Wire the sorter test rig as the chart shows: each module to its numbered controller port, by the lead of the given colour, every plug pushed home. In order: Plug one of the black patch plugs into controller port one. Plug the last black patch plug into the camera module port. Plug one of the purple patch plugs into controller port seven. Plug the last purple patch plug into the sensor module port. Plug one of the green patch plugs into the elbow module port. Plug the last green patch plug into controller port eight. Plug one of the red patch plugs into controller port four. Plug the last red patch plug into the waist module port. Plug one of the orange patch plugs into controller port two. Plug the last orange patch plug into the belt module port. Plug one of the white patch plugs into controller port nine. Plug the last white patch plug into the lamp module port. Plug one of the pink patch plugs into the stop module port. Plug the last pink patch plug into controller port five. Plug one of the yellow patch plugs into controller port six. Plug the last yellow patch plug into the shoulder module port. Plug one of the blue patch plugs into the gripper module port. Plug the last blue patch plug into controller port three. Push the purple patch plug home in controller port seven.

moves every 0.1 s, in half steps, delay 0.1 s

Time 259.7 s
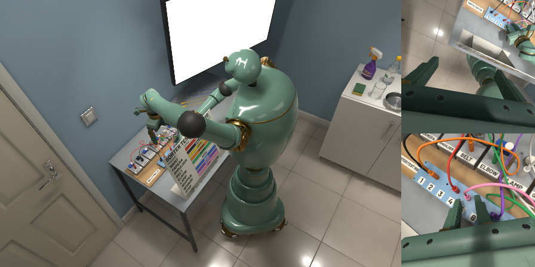C550 R428854525441580490484501599026e513790576 L434749460501600500540500592110e478674406

R506422508500498497500e493472536
R488398511501494496500e475452534
R474392517502486489500e462436531
R477400530504478483500e461426532
R508434558506470478500
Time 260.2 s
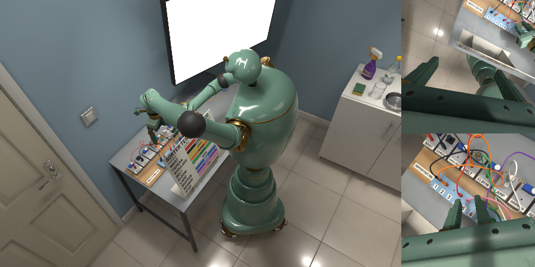C550 R426831529446583487477500597026e510781585 L434749460501600500540500592110e478674406

R544472583507466477500
R566500595510464474500
R575516597512464474500
R578524597515462473500
R578524597516458472500
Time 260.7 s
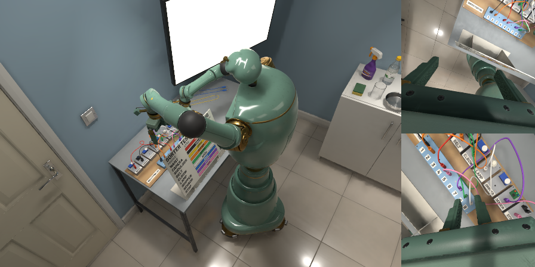C550 R440828551470594482448500585026e515769601 L434749460501600500540500592110e478674406

R578524599519456472500
R579526601522456474500
R578524602525456477500
R577522604528456477500
R575522602530456481500
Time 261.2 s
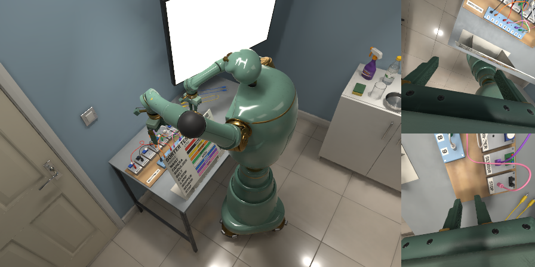C550 R460834578496600496419499558026e525764611 L434749460501600500540500592110e478674406

R575524605531456482500
R574522604532456485500
R573520606532458488500
R571520604532458491500
R570520603532460493500
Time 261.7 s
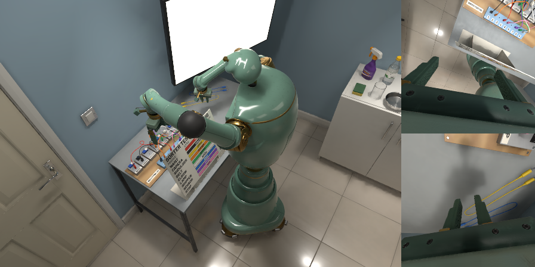C550 R479840606505597525402500522026e538762618 L434749460501600500540500592110e478674406

R567520603530462497500
R567520600527464500500
R565524602526468501500
R559528597524470503500
R543538582521474503500e540496503
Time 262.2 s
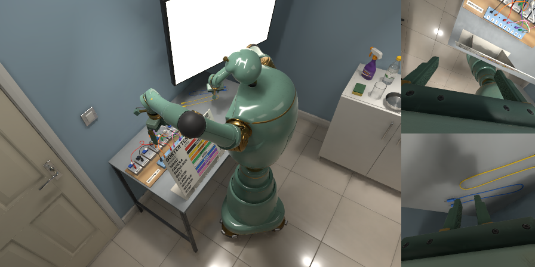C550 R495845630496588547400500491026e558760623 L434749460501600500540500592110e478674406

R524548564516480503500e514506499
R507548543
R499542526
R498524511502500501500
hold
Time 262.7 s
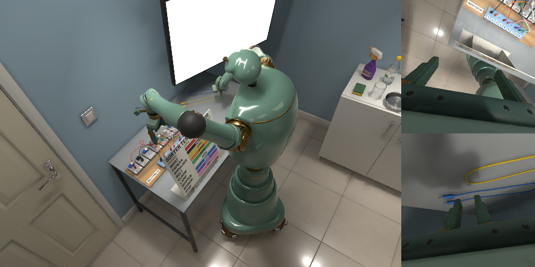C550 R501858646487582555403501476026e561762622 L434749460501600500540500592110e478675406

R500500500
hold
R500502500499500502495
R500508500
R499516502500500500500
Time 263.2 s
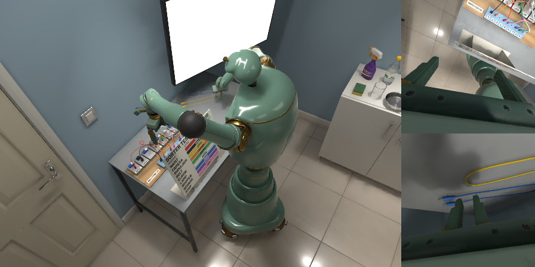C550 R501859646486582555403500476021e561763622 L434749460501600500540500592110e478675406

R496528499
R494536500
R497536500
R500530500
R500524500
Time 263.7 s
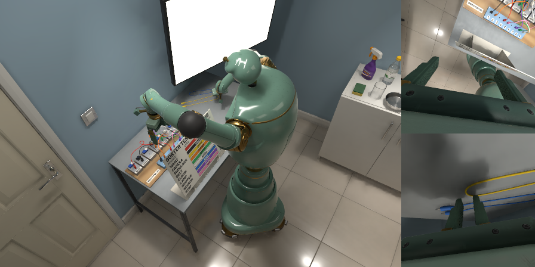C550 R500867647486582555403500476021e557768620 L434749460501600499540500592110e478675406

R500518500
hold
hold
hold
R501504498500500500480
hold
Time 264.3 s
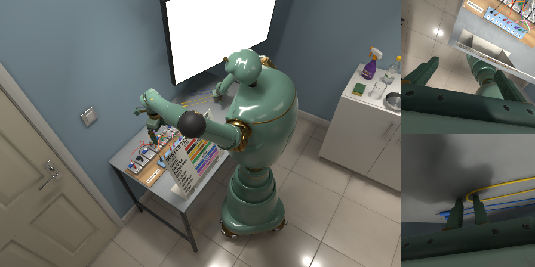C550 R500869647486582556403500476020e556770619 L434749460501600500540500592110e478675406

hold
R504504501
hold
hold
hold
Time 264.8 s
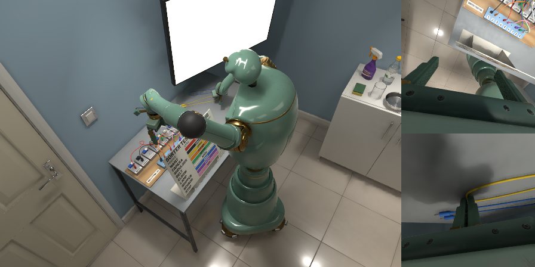C550 R499869646486582556403499476002e556770619 L434749460501600500540500592110e478675406

hold
hold
hold
hold
hold
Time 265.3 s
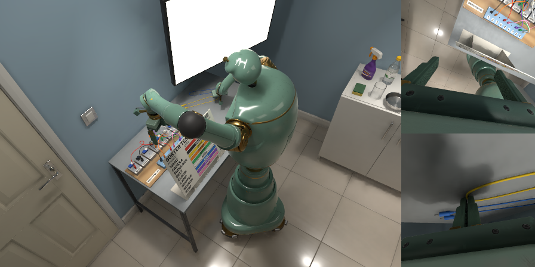C550 R499869646486582556403499476002e556770619 L434749460501600500540500592110e478675406

R524502500
R548498497498502499500
R574496491498508499500
R587492485500514500500
R595490479501518498500
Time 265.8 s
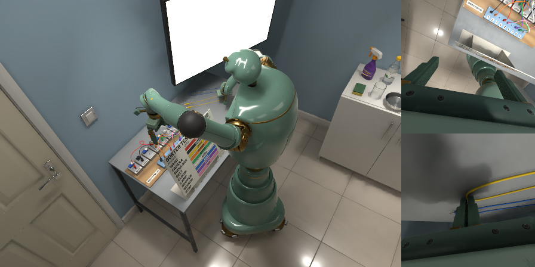C550 R511869645488582556402499480002e562768620 L434749460501600499540500592110e478675407

R596492475501520498500
R594496471500522500500
R591498465500524500500
R589498458500526500500
R587500451501526498500e520492499
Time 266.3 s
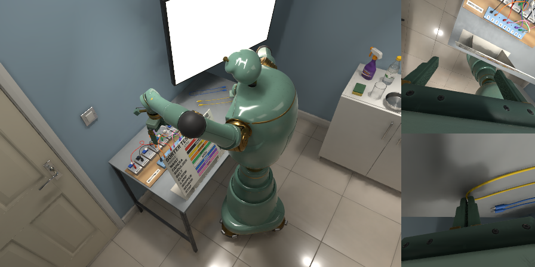C550 R533868638498582557400499497002e575763621 L434749460501600500540500592110e478675406

R580500442500526497500
R569500433498528499500
R560502422500528500500
R549502416501528498500
R535500411501526498500
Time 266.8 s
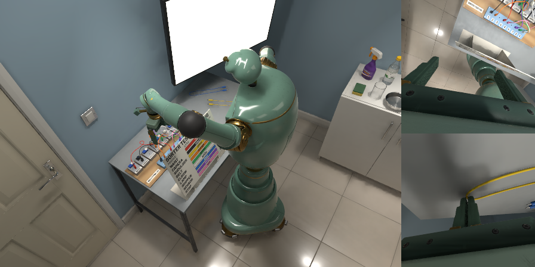C550 R555867619513582555403499524002e579763620 L434749460501600499540500592110e478674406

R522502408500526500500
R506504405498526499500
R493504404498524499500
R477504408500520500500
R464504413500518500500e454560468
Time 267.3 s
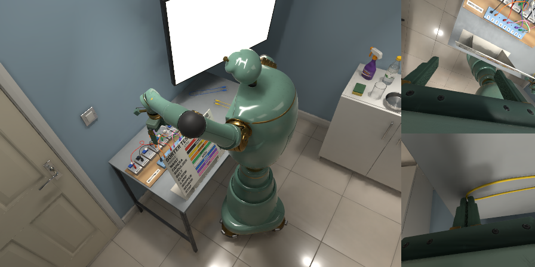C550 R557868595526582550411500546002e575775615 L434749460501600499540500592110e478674406

R461504426500516500500e452552469
R466504439500512500500
R473504452
R481502465
R489500480
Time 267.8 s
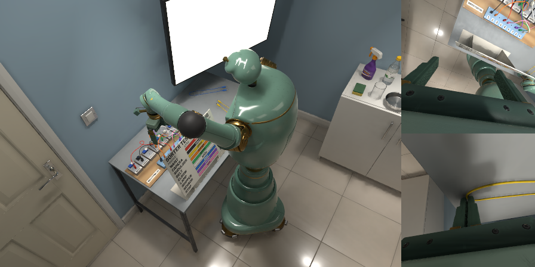C550 R549869578531582548417500555002e565788607 L434749460501600499540500592110e478675406

hold
hold
hold
hold
hold
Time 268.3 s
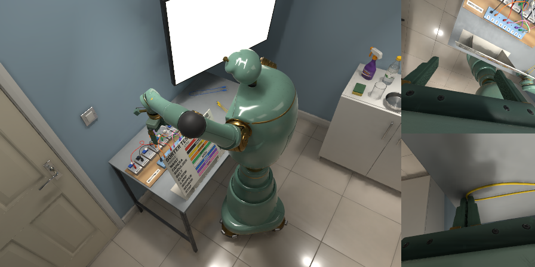C550 R548869576531582547417500555002e563790606 L434749460501600499540500592110e478675406

hold
hold
hold
hold
R500500500
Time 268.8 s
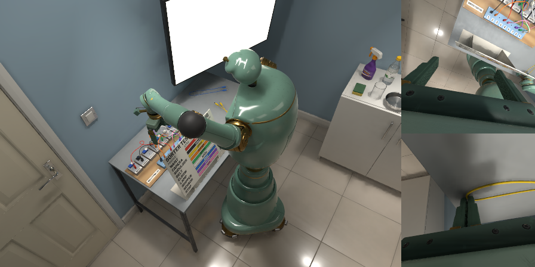C550 R548869576531582548417500555002e563790606 L434749460501600500540500592110e478675406

hold
hold
hold
hold
hold
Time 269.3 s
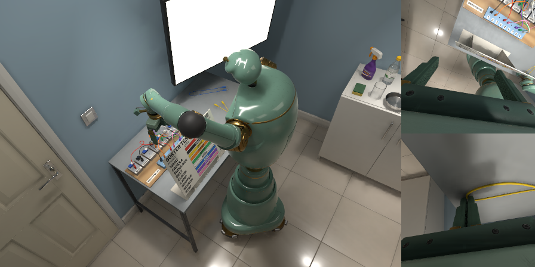C550 R548869576531582548417500555002e563790606 L434749460501600500540500592110e478675406

hold
hold
hold
hold
hold
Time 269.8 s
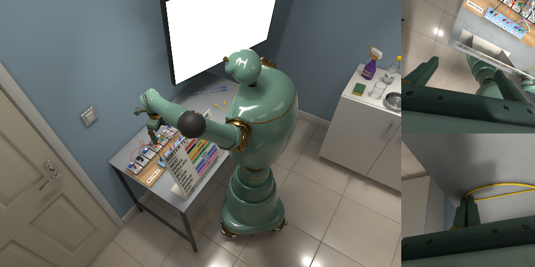C550 R548869576531582548417500555002e563790606 L434749460501600500540500592110e478675406

hold
R500500500500500500518
hold
hold
hold
hold
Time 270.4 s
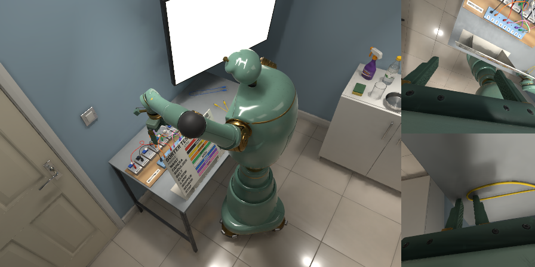C550 R547869576531582548417500555020e563790606 L434749460501600500540500592110e478675406

R500490500
R500478500500500500540
R498462496500500500540
R495450490500500500528
R477432502503490500500
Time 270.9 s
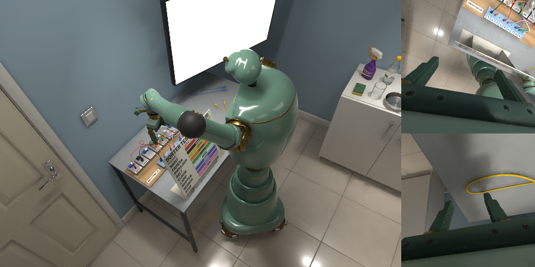C550 R547864576531582547417500555060e564789607 L434749460501600499540500592110e478675406

R458416524507478504500
R440426557509468505500e474450536
R430456587512460505500e488444538
R427478606517454502500
R427488611520450501500
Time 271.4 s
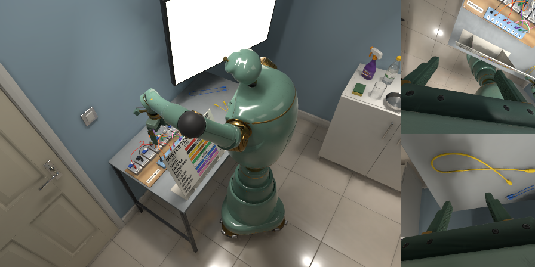C550 R533847589514579559405494531066e560779614 L434749460501600499540500592110e478674406

R427492611525446498500
R427498609530442497500
R436512595531446492500
R455530573529452491500
R472542547521466494500
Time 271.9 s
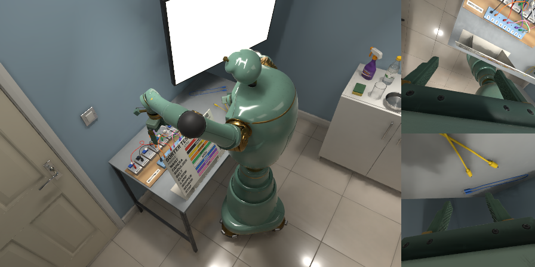C550 R515848616484563576402496482066e562770619 L434749460501600500540500592110e478674406

R486544528510484498500
R495534515
R499516504
R500504500
hold
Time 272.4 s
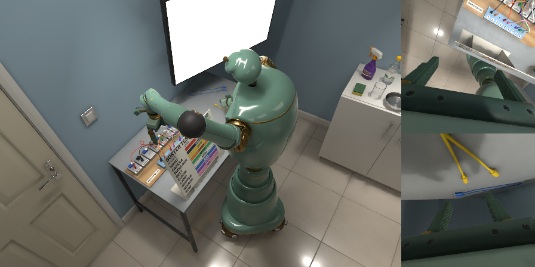C550 R512856622477558578404500471066e559773617 L434749460501600500540500592110e478674406

R500498500500500500460
R499508504500500500460
R497524513499500502460
R494536519
R493542520
R495540515
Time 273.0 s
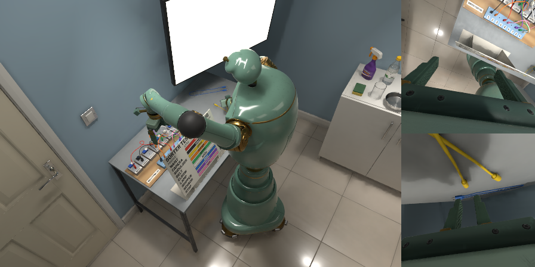C550 R511861624476558578404499471024e557774617 L434749460501600500540500592110e478674406

R499532507499500502500
R500522503e485510493
R500516500
R500510500500500500500
R503504500500500500476
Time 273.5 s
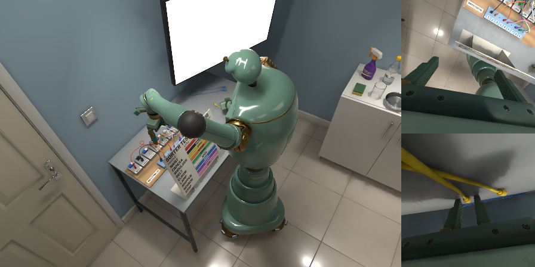C550 R510869626476558578404498471024e554778614 L434749460501600500540500592110e478674406

hold
hold
hold
hold
hold
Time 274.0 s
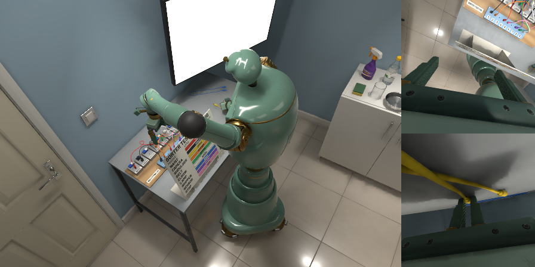C550 R511869626476557578404499471011e554778614 L434749460501600500540500592110e478674406

hold
R501478496
R504452490498504499500
R508442491500526500500
R514448493502550501500
R517456493500564500500
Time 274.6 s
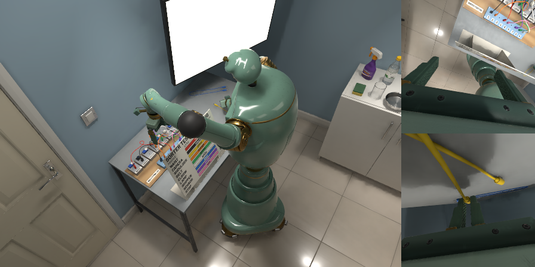C550 R511863625478558578403499474011e556775616 L434749460501600499540500592110e478674406

R515462492498568499500e475516486
R516466490498568499500e469514487
R516466488498570499500e469512489
R516468485497570500500e467504492
R514470481496568502500e459484501
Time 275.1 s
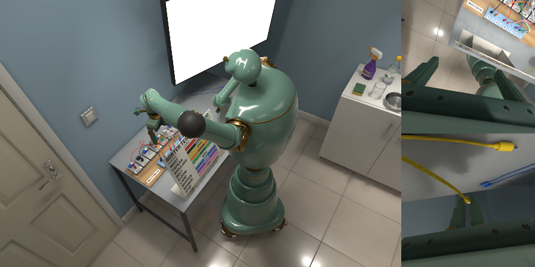C550 R515852623525559577405498532011e551778614 L434749460501600499540500592110e478674406

R514470481496568502500e451460511
R514470478495570503500e456452514
R511470475495570506500
R511472472495570509500
R511474469495568512500
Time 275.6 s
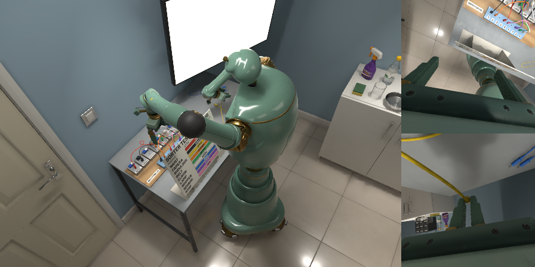C550 R520843618565563541447499585011e542770616 L434749460501600499540500592110e478674406

R510476467495568515500
R509476465496568517500
R503476466497566521500
R492476469500564527500e558480519
R483476474505562528500e561482516
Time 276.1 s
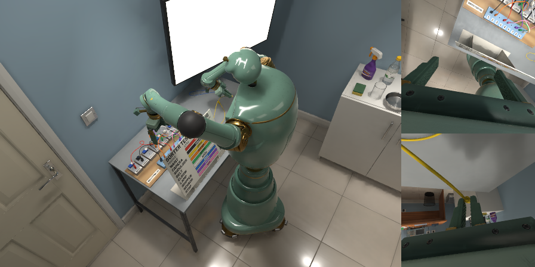C550 R522837609567574497506499600011e548762621 L434749460501600500540500592110e478674406

R470478482509560532500
R461478490514558536500
R457480497520554538500
R455482503527548539500
R452482509534542540500
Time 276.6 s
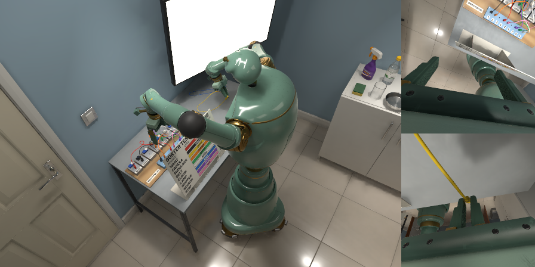C550 R513832605534592478556499583011e563756624 L434749460501600500540500592110e478675406

R454482510535536539500
R471488506523522525500
hold
R497500500
hold
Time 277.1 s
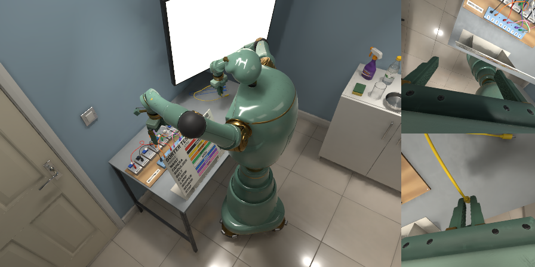C550 R504829607505600494576500565011e570752625 L434749460501600500540500592110e478675406

hold
B500500504
B501501513
B502503525
B503505537
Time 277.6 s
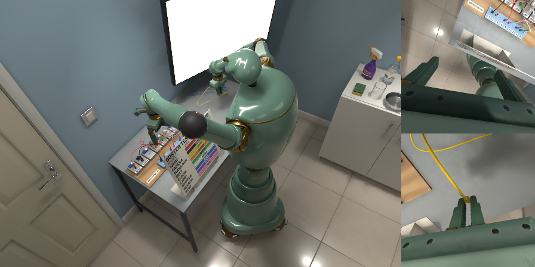C550 R502829606505600494574500567011e567752625 L434749458501600499539500592110e479675405

B503506548
B504506559
B504507567
B505508572
B505509576
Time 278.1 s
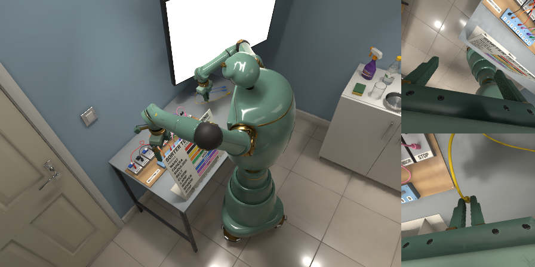C550 R478829593506600495560500580011e538752624 L439749435501600500520500598110e493675391

B505509578
R501498498500500503500 B505509576
B505508573
B504508569
B504507561
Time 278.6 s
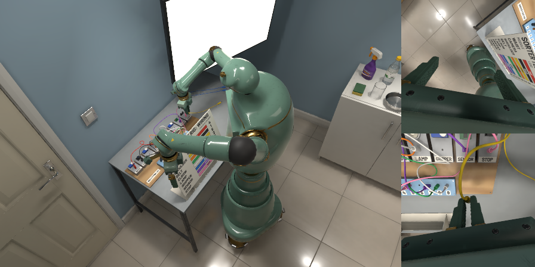C550 R448829566506600497536500593011e497752612 L454749403501600500492500600110e518675376

B503506553
B503505542
B502503529
B501502516
hold
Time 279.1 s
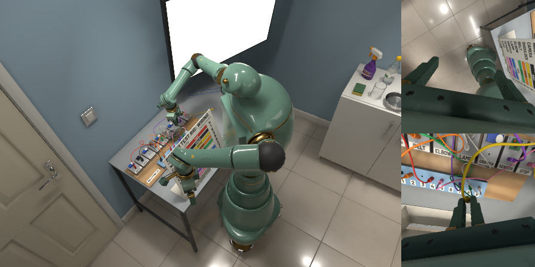C550 R433829544507600498519500598011e474752599 L469749385501600500475500597110e536675370

hold
hold
hold
R482500490507510525500
R465502480514520552500
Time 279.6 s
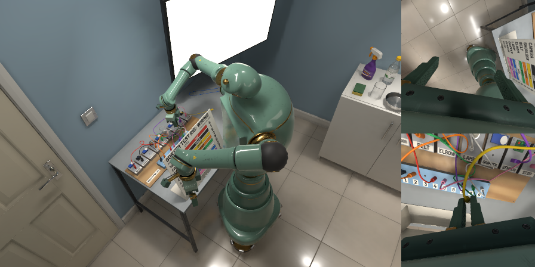C550 R432829543507600498518501598011e473752598 L469749384501600500474500596110e537675370

R466512475517520563500
R477526477519514564500
R490540481517510560500
R502552483515506553500
R514564481508502533500
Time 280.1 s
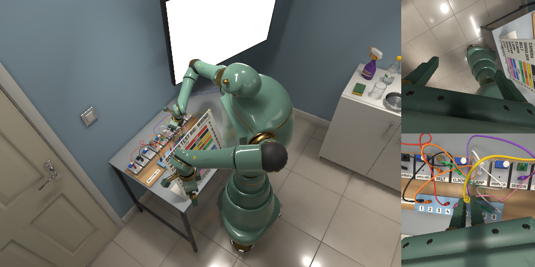C550 R426834538459590514532500595011e471760595 L469749384501600500474500597110e537675370

R523570480504500514500
R522564484
R519552487
R514532493
hold
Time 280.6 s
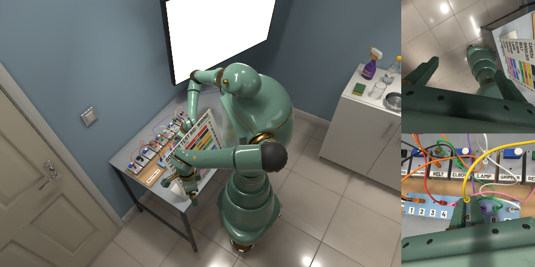C550 R430850533446582519533501594011e472774588 L469749384501600500474500597110e537675370

hold
hold
hold
hold
R501508496
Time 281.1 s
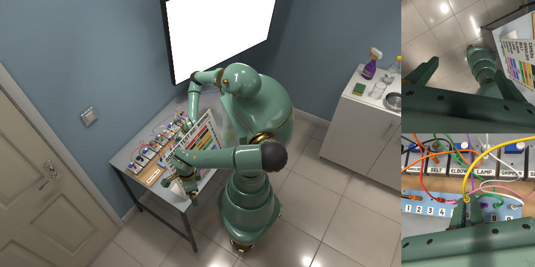C550 R431851533446582518533501594011e472774587 L469749384501600500474500597110e537675370

R499514492498500499500
R501516493
R500516497
R500516500
R502516501e494502495
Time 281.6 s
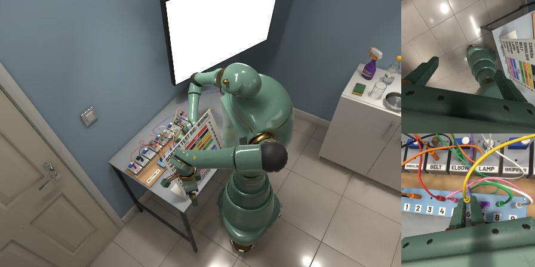C550 R431854531446582518533501594011e472776586 L469749384501600500474500597110e537675370

R502516501
R500514500
R499510502
hold
hold
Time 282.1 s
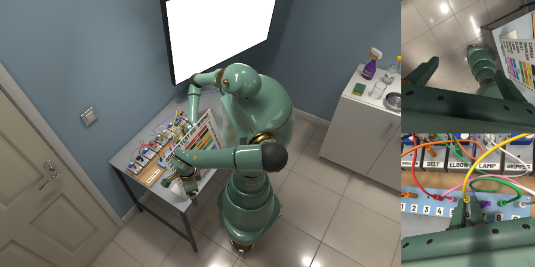C550 R431857531446582518533501594011e471777585 L469749384501600500474500597110e537675370

hold
hold
R499508502
R499514502
R499518502
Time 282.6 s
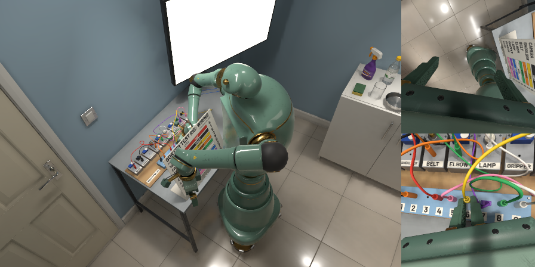C550 R431858531446582518533501594011e471777585 L470749384501600500474500597110e537675370

R499520502
R499518502
hold
hold
hold
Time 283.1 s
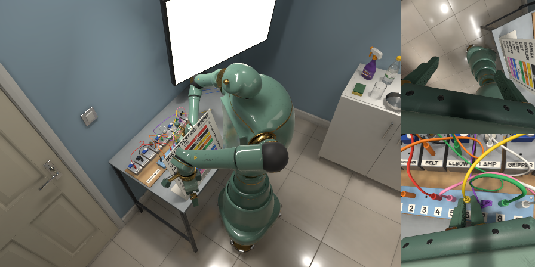C550 R431859531445582518533501594011e471778584 L470749384501600500474500597110e537675370

hold
hold
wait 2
R499508502
R499502502498500496514
R500502500500500497508
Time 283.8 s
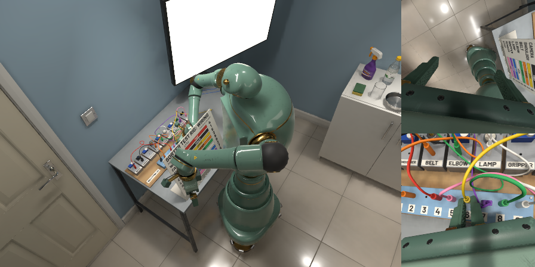C550 R431859531446582518533501594011e471778584 L470749384501600500474500597110e537675370

R499500502
hold
hold
R502494501
R500488500
